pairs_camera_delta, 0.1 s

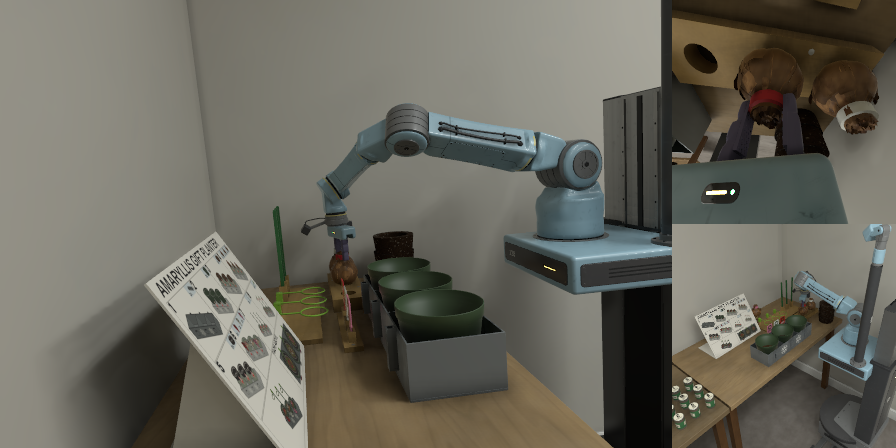R 11 89 1307, 10 99 13, -42 -8 90, 33. Base. Camera 369, -9 -99 -12

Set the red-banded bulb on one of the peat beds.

position x=+0 y=-5 z=-1 rotation rx=-0.1 ry=+0.0 rz=+0.1 grip=-6 | base forward=+0 left=+0 turn_left=+0.0
